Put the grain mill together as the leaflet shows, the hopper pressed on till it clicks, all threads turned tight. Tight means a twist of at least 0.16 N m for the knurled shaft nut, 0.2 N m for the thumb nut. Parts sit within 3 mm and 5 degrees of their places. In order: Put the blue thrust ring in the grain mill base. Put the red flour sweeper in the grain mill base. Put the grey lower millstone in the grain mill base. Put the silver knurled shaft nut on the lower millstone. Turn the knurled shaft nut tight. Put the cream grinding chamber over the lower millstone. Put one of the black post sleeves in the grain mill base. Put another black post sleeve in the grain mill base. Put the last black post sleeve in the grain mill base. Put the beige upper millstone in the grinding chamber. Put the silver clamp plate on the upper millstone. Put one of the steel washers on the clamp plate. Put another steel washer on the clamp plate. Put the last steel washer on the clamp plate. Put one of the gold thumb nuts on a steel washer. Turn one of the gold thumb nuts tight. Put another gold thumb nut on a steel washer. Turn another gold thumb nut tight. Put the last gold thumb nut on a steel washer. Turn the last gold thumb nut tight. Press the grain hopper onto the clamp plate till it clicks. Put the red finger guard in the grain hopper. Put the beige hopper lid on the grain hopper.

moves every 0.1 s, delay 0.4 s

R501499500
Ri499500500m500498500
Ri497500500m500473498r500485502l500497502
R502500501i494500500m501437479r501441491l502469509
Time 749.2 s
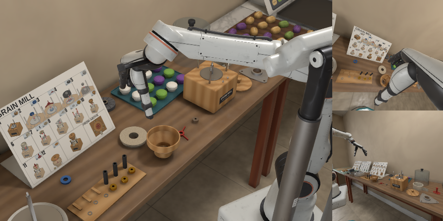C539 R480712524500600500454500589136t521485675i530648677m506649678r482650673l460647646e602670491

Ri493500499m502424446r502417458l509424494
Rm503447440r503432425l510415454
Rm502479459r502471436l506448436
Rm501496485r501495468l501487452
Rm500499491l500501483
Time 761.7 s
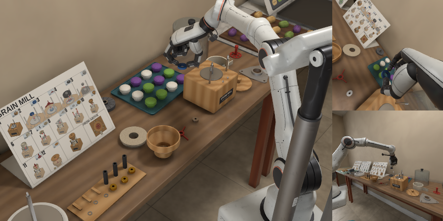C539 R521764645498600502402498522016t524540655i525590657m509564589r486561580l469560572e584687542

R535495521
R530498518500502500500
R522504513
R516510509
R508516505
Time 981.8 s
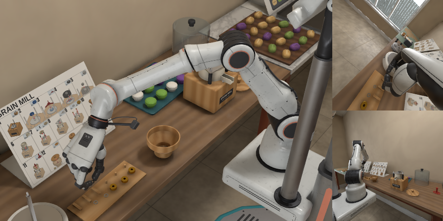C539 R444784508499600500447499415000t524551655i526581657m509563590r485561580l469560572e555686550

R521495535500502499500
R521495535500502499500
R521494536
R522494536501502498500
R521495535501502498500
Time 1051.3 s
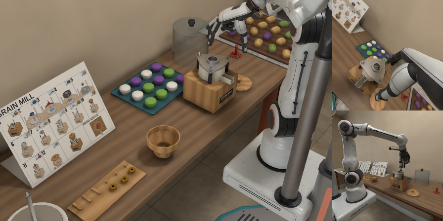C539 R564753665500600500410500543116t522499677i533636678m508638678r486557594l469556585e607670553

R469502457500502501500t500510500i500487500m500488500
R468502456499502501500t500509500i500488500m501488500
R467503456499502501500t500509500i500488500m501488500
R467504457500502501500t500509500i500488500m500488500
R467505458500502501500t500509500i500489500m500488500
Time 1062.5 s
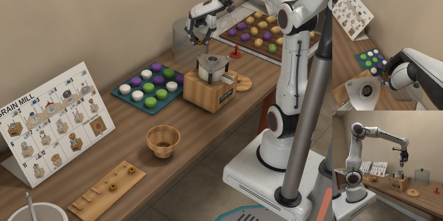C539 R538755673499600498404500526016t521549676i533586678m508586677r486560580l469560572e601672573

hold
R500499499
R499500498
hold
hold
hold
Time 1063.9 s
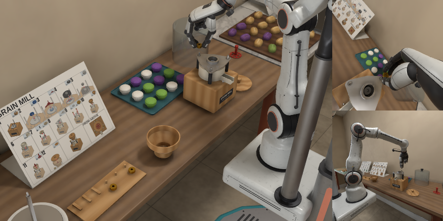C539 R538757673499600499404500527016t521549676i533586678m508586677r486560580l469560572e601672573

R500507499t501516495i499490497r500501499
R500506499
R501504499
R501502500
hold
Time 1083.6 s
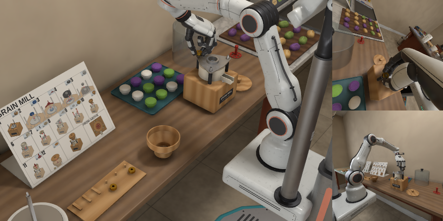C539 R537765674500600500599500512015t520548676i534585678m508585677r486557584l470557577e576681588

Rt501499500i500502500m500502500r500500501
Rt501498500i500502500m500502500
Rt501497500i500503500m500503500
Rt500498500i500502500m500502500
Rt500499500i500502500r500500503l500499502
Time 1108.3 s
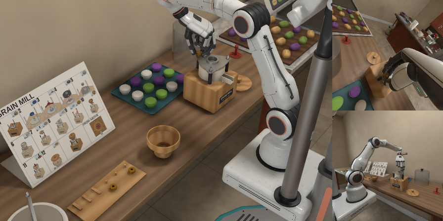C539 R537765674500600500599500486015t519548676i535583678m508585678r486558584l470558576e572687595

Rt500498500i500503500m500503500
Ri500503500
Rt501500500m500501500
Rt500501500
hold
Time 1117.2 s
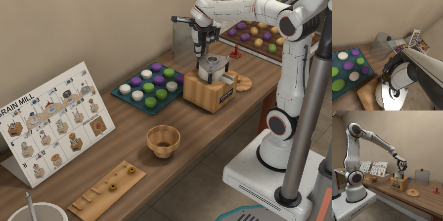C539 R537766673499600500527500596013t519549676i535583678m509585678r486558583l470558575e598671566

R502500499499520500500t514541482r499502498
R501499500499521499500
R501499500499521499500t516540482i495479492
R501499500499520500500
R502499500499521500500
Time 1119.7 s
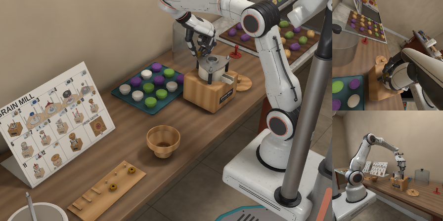C539 R538766675500600500596499528000t538570669i532578676m506583677r485560580l469559572e577681587

Rt484478506i501501499m499503500
Rt479471506i500504500m501505500r500498503l500499502
Rt480470506i499505501m502503501r500497509l501497507
Rt478468506m503502500r500500507l501498505
Rt484479502r500499504l502497505
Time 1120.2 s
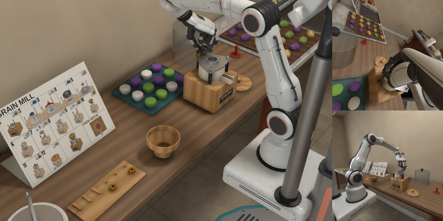C539 R538765675500600501596500526000t534567670i535585677m506586677r485560580l469559572e577681587

Rt503503500i499501500r500500503l501498504
Rt509511500l501498504
R501496500t509512500r500500503
R501490500t505506500m501501501r500500503l500500502
R501484499r500500503l500501502
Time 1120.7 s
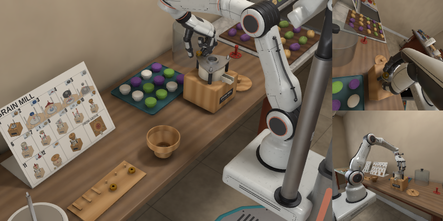C539 R537766673500600500596500526038t511530677i534589678m508590677r486558587l470556579e577681586

R501481499
R501484499r500499502
R500492500
hold
hold
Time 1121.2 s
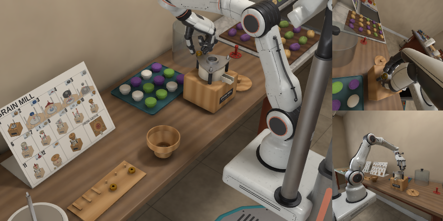C539 R537761673500600500596500526027t521542677i534590678m509591678r486558593l470555584e577680586

hold
R500491497
R499485494
R498487492500497500500
R496494491500492500500
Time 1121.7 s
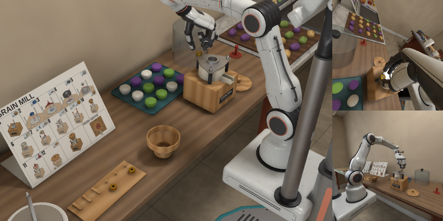C539 R537758674500600500596500527027t521542677i534590678m509591678r486557594l470555584e577680586

R494498486500487500500
R492499481500484500500
R490500478500482500500
R489501477500481500500
R489501476500482501500
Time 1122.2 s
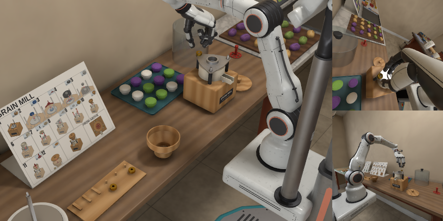C539 R535754670500600500594500534027t521542677i534590678m509591678r486557594l470555584e580678581

R489500476500482501500
R489500476500482501500
R489501476500482500500
R489501476500481500500
R489501476500481501500
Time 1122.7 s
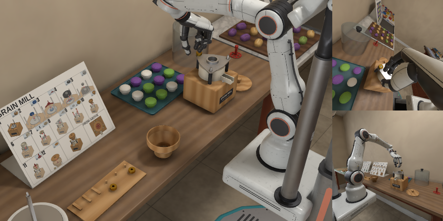C539 R529755658500600499577500564027t521542677i534590678m509591678r486557594l470555584e588673570

R489501476500482501500
R489501476500482501500
R489501476499482501500
R489501476499481501500
R489502477500481501500
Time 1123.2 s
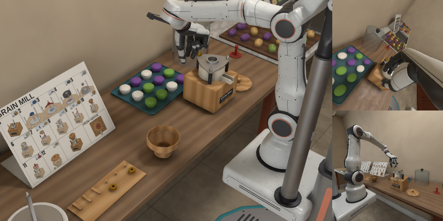C539 R523756646501600500550500587027t521542677i534590678m509591678r486557594l470555584e598670561

R489502477500482501500
R489502477500482501500
R489503476499481501500
R490504477499482501500
R489504477499482501500
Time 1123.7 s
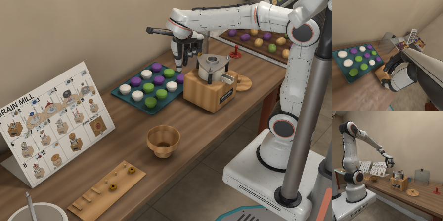C539 R516757633501600500517499599027t521542677i534590678m509591678r486557594l470555584e607670556

R489505477500482500500
R489505477500481501500
R489506477499481501500
R489505477499482501500
R488506477499482501500
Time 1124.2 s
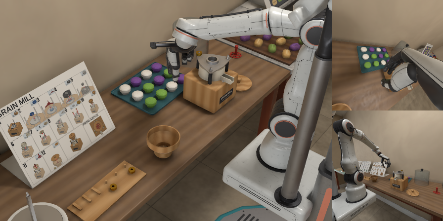C539 R509759620501600500482500598027t521542677i534590678m509591678r486557594l470555584e615670553

R488507477499481501500
R489507478499482501500
R489508477499482501500
R489509477499481501500
R489509477499481501500
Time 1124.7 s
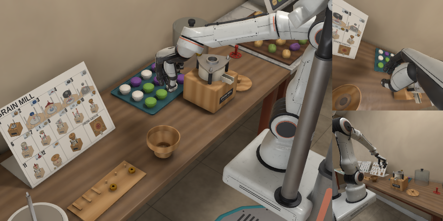C539 R503763607501600501449500586027t521542677i534590678m509591678r486557594l470555584e619671553

R489509477499482501500
R488510478499482501500
R488511478499481501500
R488512477499481501500
R489511478499482501500
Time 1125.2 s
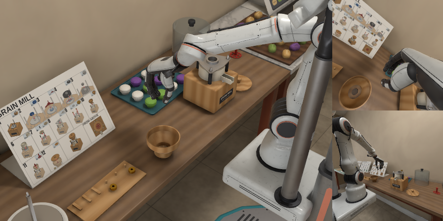C539 R496768594501600501422500563027t521542677i534590678m509591678r486557594l470555584e620671553

R489512478499482501500
R488512477498482501500
R488513477498482500500
R488512478499482501500
R488513477499481501500
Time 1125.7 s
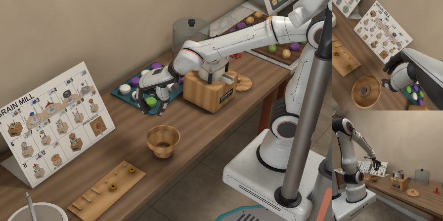C539 R490774582501600502405500532027t521542677i534590678m509591678r486557594l470555584e615670554

R488512477498482501500
R488512477498482500500
R489511478499482501500
R488512477499481501500
R489512477498481500500
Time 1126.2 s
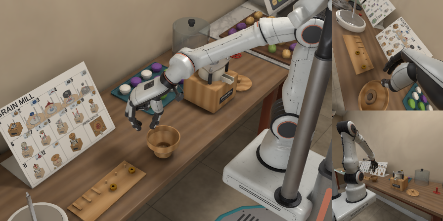C539 R484780570501600502400501501027t521542677i534590678m509591678r486557594l470555584e607670556

R489512478498482500500
R492509484498482501500
R494507489498484501500
R494513489498489500500
R494520488499495500500
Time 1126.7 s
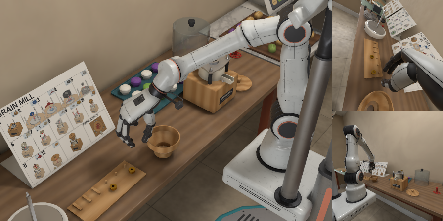C539 R477787557501600502406501466027t521542677i534590678m509591678r486557594l470555584e594671558

R496523491
R499521496
R501512500499500501500
R501503501
hold
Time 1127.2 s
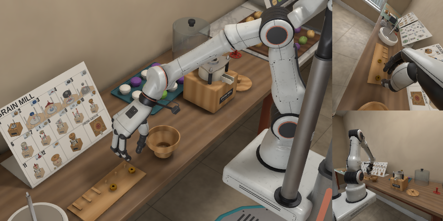C539 R473795549501600501417501444027t521542677i534590678m509591678r486557594l470555584e582673560

R501499500
hold
hold
hold
hold
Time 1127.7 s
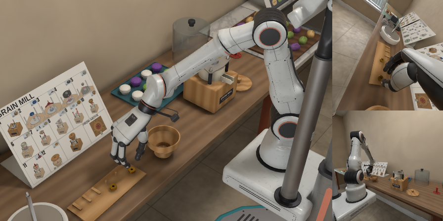C539 R472801548500600500417500444027t521542677i534590678m509591678r486557594l470555584e579674560

R501508501
R501517501
R502520501
R502516501500500500500
R501514501
R501513500
R501508500
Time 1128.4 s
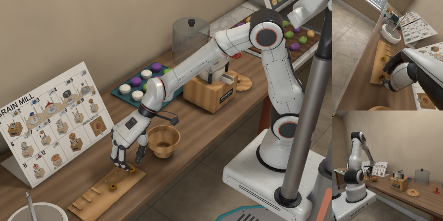C539 R472807548500600500417500444027t521542677i534590678m509591678r486557594l470555584e575676560

hold
hold
Rt500504499i500498500m500497499
Rt500506499i500496500m500494499
Rt500502500i500495500m500495500
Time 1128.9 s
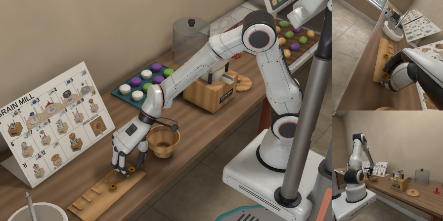C539 R472812548500600500417500444027t521542677i534590678m509591678r486557594l470555584e571677561

Rt500501500i500495500m500496501
Ri500495500m500496500
Ri500495500m500494500
Rt500503500i500499500m500499500
Rt501510498i499498499m499498499r500500498l501500499
Rt501517496i499495498m499495497r500500496l501501497
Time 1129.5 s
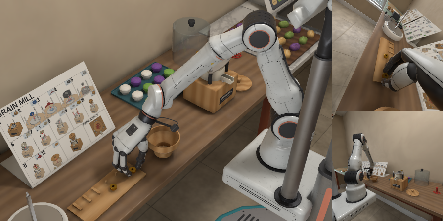C539 R472812548500600500417500444020t521543677i534585678m509585678r486557594l470555584e571677561

Rt502520494i498492497m499492496r500500496l501501496
R501499500r500500496l501501496
R501496500t502520494i499491497m500491496r500500496l501501496
R500492500r500500496
R500487500r500501496l500501497
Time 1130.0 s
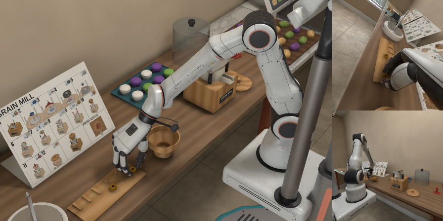C539 R472812548500600500417500444017t521544677i533583678m509583678r486557592l470556583e572677561

R501485501r500501496l500501497
R501483501
R501483500r500501496l500501497
R501488500
hold
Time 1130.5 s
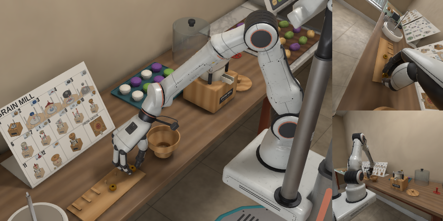C539 R472809548500600500417500444016t522546677i534583678m509582678r486557585l470557576e574676561

Ri498490497m499491497r499502499l500501499
hold
R501497500
R501484500r500502499
R502469501
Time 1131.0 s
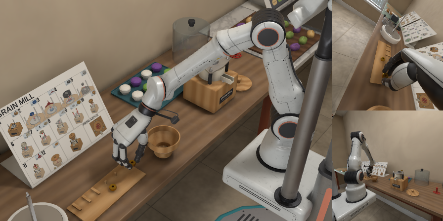C539 R472803548500600500417500444016t522546677i534583678m509582678r486558581l469559573e577675560

R504456504499500500500
R507452508
R511452514
R516460520
R522467528
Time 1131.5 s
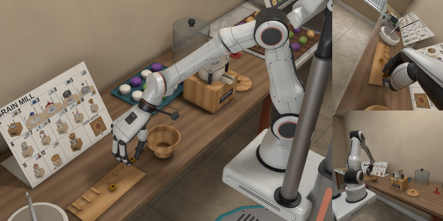C539 R473795549500600500417500444015t522546677i535583678m509582678r486561580l469560572e584673559

R526474533500501499500
R530480538
R533484542500501498500
R535487544500501498500
R534488543
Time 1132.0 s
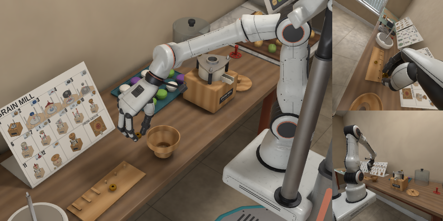C539 R481773559499600499417499444015t522546677i535583678m509582678r486561580l469560572e600670558

R535488544
R534488544500501498500
R534488544
R534487544501501497500
R535487544501501497500
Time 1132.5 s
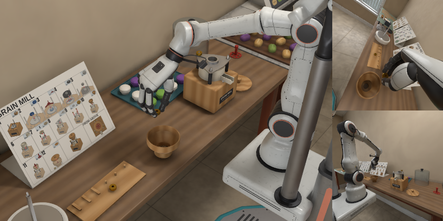C539 R496766579499600499416498446015t522546677i535583678m509582678r486561580l469560572e608670555

R534488544
R534488544
R534488544500501498500
R534488543
R534488543500501497500
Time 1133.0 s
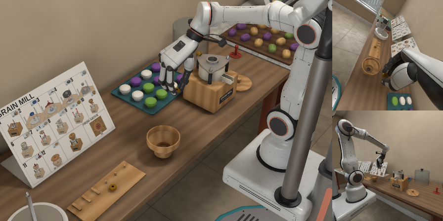C539 R516758604499600498415498448015t522546677i535583678m509582678r486561580l469560572e609670553

R533488542
R532489542
R528492536501501498500
R523495530
R517501522
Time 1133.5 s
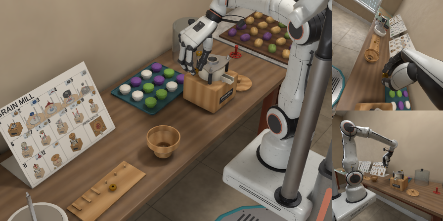C539 R534751627500600498414498450015t522546677i535583678m509582678r486561580l469560572e605670560

R512509515
R507516508
R504518504
R502512501
hold
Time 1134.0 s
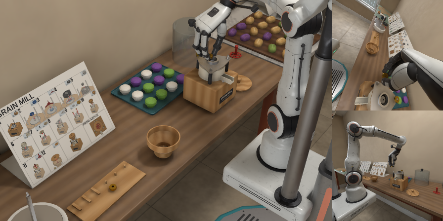C539 R546749643500600498413499451015t522546677i535583678m509582678r486561580l469560572e603671568

R500499499t501518495i497489497m500491496
hold
hold
hold
hold
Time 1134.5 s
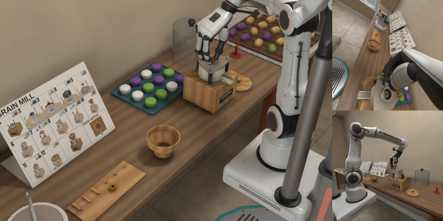C539 R548755645501600498413500450015t521546677i535583678m509582678r486561580l469560572e602671570

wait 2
R500506499
R500513499
R500515499
R500512499
R500509499
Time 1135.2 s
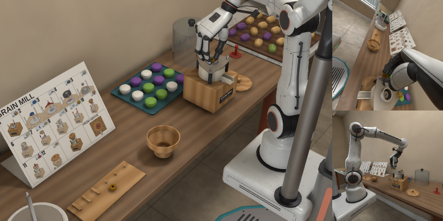C539 R548756645501600498413500450016t521545677i534583679m509582678r486561580l469560572e602671570

R501507500
R501506500
R501504499
R500502499
hold
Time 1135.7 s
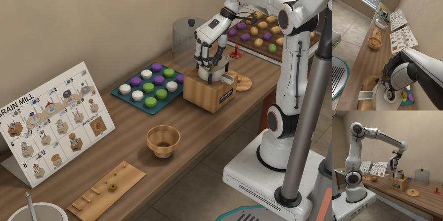C539 R547763645501600498413500450016t521545677i534583679m509582678r486561580l469560572e602671572

hold
R500500500500512500500t502521494i498489496m499491496
R500500500500525500500t502523493i497488495
R501500500501535500500m499491496
R501500500501540499500
R501500500502541500500
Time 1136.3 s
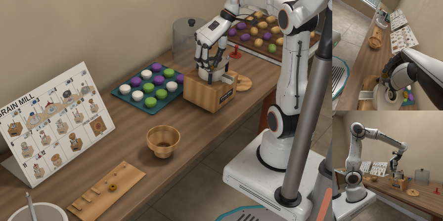C539 R547764645501600498412500452016t521545677i534582679m509582678r486561580l469560572e602671570

R501500500502539500500
R501500500502535500500
R501500500502531500500
R501500500502527499500
R501500500502524499500
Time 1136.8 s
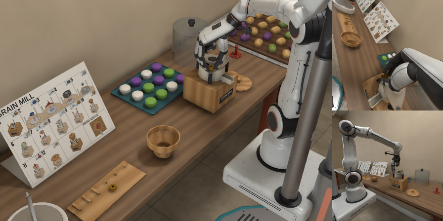C539 R548764645501600497402502518015t520545677i533582678m508581678r486561580l469560572e608670549

R501500500502522500500
R501500500501520500500
R501500500501519499500
R501501500501518499500
R501500500501518499500
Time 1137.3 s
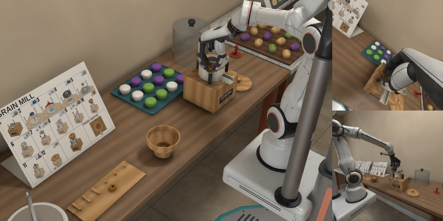C539 R548764645501600497425502566015t520545677i533582678m508581678r486561580l469560572e615673536

R501500500500518499500
R501501500500519499500
R501501500500520499500
R501501500500522499500
R501501500500526499500
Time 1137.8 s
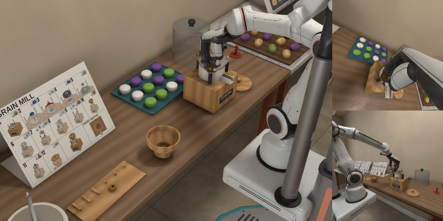C539 R548764645501600498450502586015t520545677i533582678m508581678r486561580l469560572e619674534

R501500500500531499500
R501500500500535499500
R501501500499541499500
R501501500499548498500
R501500500499552498500
